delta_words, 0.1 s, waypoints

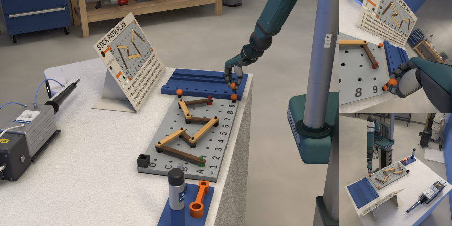R 213 771 1578, 0 100 1, -55 0 84, 16, tips 15 31 124, 24 62 125, 5 62 124. Base. Camera 1774, -2 49 87, 100 4 0

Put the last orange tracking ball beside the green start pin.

R left 20 near 50 ccw 5 close 14t504532486i497483494m501486493 B500500500
